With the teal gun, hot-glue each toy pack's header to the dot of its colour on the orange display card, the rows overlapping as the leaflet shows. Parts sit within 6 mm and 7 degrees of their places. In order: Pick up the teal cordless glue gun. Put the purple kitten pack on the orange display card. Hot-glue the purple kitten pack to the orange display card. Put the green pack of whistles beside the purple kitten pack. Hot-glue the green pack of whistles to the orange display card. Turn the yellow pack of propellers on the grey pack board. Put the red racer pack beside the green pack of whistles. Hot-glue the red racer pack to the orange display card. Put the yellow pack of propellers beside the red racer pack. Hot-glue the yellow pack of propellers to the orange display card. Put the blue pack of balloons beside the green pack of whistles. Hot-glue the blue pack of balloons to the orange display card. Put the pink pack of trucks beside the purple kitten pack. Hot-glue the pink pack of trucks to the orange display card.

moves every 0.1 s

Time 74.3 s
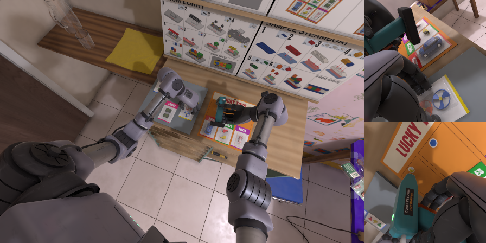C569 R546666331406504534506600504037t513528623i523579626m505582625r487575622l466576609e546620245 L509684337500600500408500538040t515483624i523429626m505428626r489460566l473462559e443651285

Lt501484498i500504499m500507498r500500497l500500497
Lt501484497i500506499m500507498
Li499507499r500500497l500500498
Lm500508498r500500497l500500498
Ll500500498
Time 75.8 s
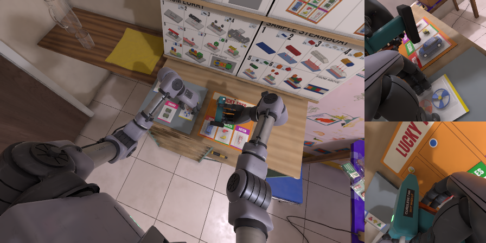C569 R546666331406504534506600504044t513525624i524584626m505585625r487577622l465578609e546620245 L509684337500600500408500538037t515481624i523428625m505429625r488457556l472460551e443651284

Rt503501500i500499500m500499500r500502500l500502500 L501498500
R500497500 L501490500
R501494500 L503481500
R505487499t501500500 L509474501
R512481496500501500500 L520473500
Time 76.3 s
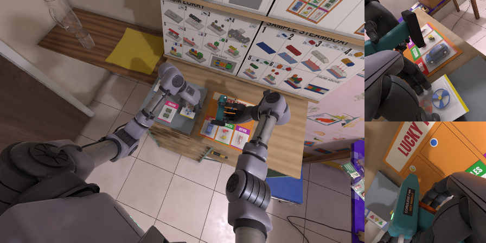C569 R547663331406504534506600504045t514525624i524585626m505586626r486579622l465579609e546621245 L511678337500600500408500538037t515481624i523428625m505429625r488457556l472460550e445651286

R526480490500502500500 L535481499
R539485484500504500500t499500500 L547491498499500500500
R549490480500505500500 L553498497
R551493479500506500500 L552500498
R547493481500505501500 L545503498
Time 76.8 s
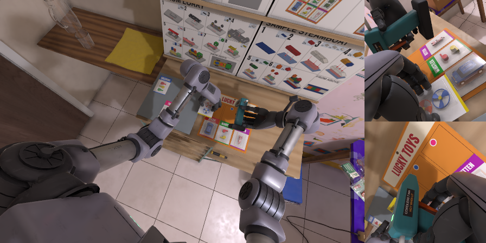C569 R569656323409505542507600504045t513525624i524585626m505586626r486579622l465580609e555624239 L535673336500600499408501538037t515481624i523428625m505429625r488457556l472460550e469646285

R542495483500504501500 L537507498
R534495486500504500500 L525514499500499500500
R525496489500503500500 L513519500
R514499494 L504521500
R505499498 L502517500
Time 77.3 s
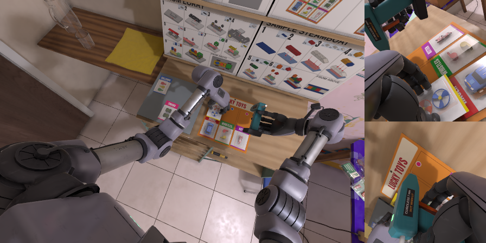C569 R582654317411504546506600503046t513525624i524585626m505586626r486579622l465580609e565621235 L544681335500600498407501538037t515481624i523428625m505429625r488457556l472460550e478642284

L501509500
hold
hold
hold
L500503500
